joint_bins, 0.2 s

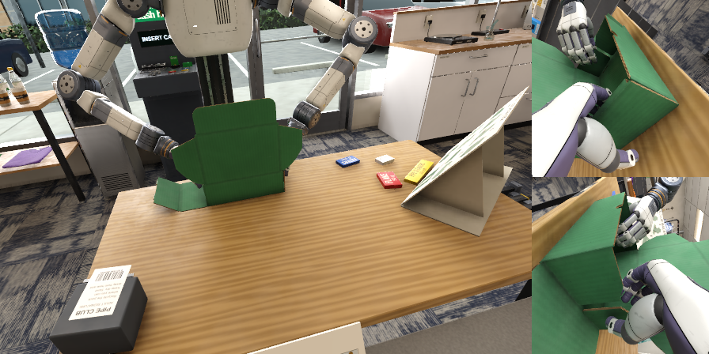R joints -4 48 -47 105 -89 9 73, 384 -128 56, 63 18 -76, 2 97 25, 30, tips 15 24 124, 21 69 125, 4 68 125, -13 69 122, -27 71 109. L joints 49 49 -107 100 68 -6 -47, 377 107 26, 29 -14 -95, 5 99 -13, 57, tips 14 -10 124, 21 -83 126, 4 -83 125, -12 -83 122, -27 -85 110. Torso joints 866. Base. Camera 1178 -124 528, -83 20 -53, 28 96 -7

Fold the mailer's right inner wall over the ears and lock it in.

117 143 147 146 153 146 132 76 128 128 128 129 127 128 128 128 128 128 128 128 128 128 128 127 124 138 129 126 102 139 156 128 128 128 128 128 128 128 128 128 128 127 128 128 127 128 127 128 128 128
